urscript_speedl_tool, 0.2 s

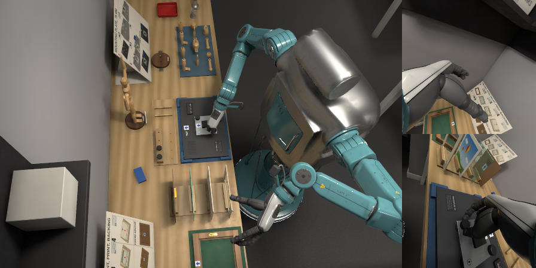R 103 1537 787, 0 100 1, -59 1 -80, 6, tips 6 31 124, 25 60 125, 6 45 69. L 119 982 224, -87 49 4, -1 -11 99, 96, tips 15 12 123, 21 -106 124, 4 -106 125. Base. Camera 1591, 2 90 44, 100 -3 0

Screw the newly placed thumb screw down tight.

speedl(in_tool([0.000, 0.000, 0.000, 0.00, 0.00, 0.00]), a=5) # right
rq_move(255) # right
set_thumb([0.009, 0.002, -0.007]) # right
set_index([-0.012, 0.002, 0.004]) # right
set_middle([0.000, 0.000, 0.000]) # right
speedl(in_tool([0.000, 0.000, 0.000, 0.00, 0.00, 0.00]), a=5) # left
rq_move(0) # left
set_thumb([0.000, 0.000, 0.000]) # left
set_index([0.000, 0.000, 0.000]) # left
set_middle([0.000, 0.000, 0.000]) # left
set_base([0.000, 0.000, 0.00])
